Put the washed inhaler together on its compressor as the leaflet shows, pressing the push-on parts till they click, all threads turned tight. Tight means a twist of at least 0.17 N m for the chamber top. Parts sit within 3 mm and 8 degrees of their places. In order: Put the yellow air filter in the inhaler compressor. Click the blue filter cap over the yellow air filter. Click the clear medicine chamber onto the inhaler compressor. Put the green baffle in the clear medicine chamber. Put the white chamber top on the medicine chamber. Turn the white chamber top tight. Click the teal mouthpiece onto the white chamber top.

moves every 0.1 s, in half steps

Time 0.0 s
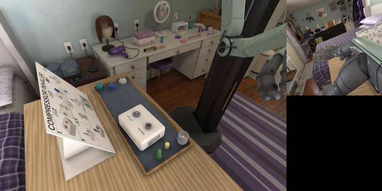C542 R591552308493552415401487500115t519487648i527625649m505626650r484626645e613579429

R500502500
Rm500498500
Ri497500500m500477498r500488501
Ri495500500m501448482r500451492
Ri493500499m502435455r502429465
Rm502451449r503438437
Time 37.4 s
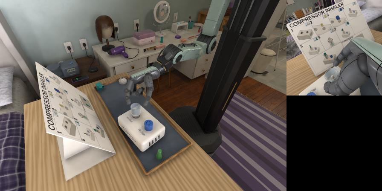C542 R494606360485562423402503521031t520521649i519591650m508552589r487549580e593587460

R503420477522466497500t500502500i500497500
R514426452529458500500
R523438429531454501500t500509499i501490499m500500498r500500498
R532460411531452503500t500501500i500498500m499500500r500500501
R538486402530450508500t500503500i500496500r500500501
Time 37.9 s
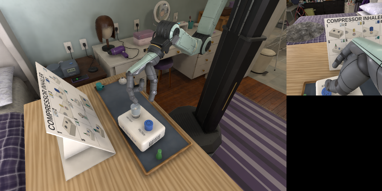C542 R500589346511580441401502484022t520527648i520584650m508552588r487549579e578581445

R539508399529452510500t500503500i500498500m500500501r500500501
R537526406529454512500t500504500i500495500
R529552426527454512500t500504500
R521574446524456515500t500501500i500499500
R513582466520460516500t500510498i501490498m500500499r500500498
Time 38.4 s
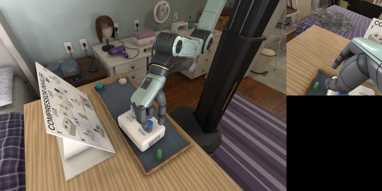C542 R510601324520595475420501440017t520530649i520581650m508552589r487549580e570571427

R506580482516464517500t500501500i500499500m500500501r500499500
R504574489512470516500t500502500i500497500r500499500
R504566491509478512500t500509498i501491498m500500498r500500498
R503556493506486507500t500499500i500502500m499500500r500501500
R503548495501494504500
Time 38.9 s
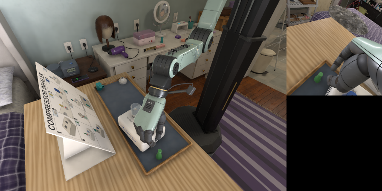C542 R511619322514598489436501423006t520538647i521574649m508552589r487548578e569569424

R502536498498498502500m500500502r500500502
R502524500t500497501
R500512500
hold
hold
R500502498
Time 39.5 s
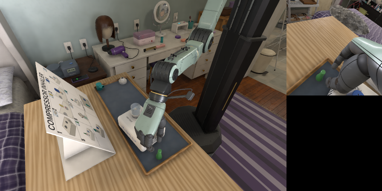C542 R511623321513598489436500423014t520533649i521579650m508552590r487548580e570569424

R508504492
R517506486
R517516486
R514524487
R510524492
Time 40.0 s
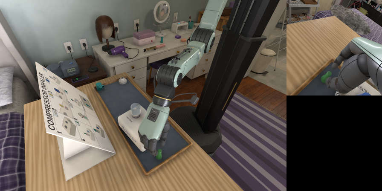C542 R514625319513598489436500423014t520533649i521579650m508552590r487548580e571568422

R505518495
R502512500
R500504500
hold
hold
Rt500504500i500498500
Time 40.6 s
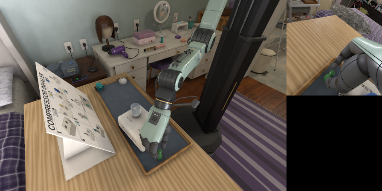C542 R515628318513598488436500423014t520533649i521579650m508552590r487548580e571568422

Rt500506500i500497500
Ri500497500
Rt500504500i500496500
Rt500504500
Rt500504500i500496500
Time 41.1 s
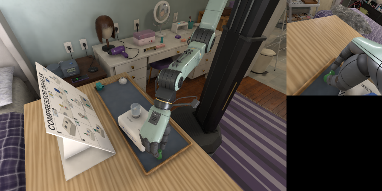C542 R515628318513598488436500423005t520539649i521575650m508552590r487548580e571568422

Rt500504500i501496500
Rt500504500
Rt499500500i500501500
Rt500506498i500494498m500500498r500500499
Rt501513495i501487495m500499496r500500496
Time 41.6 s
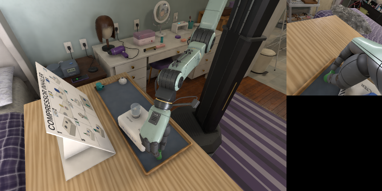C542 R515628318513598488436500423002t519542649i521573650m508552590r487548580e571568422

Rt502518494i503482494
R500496500t502517494m500500496r500500496
R500482500m500500496r500500497
R498464502500502500500m500500496r500500497
R495450507502504500500m500500496r500500497
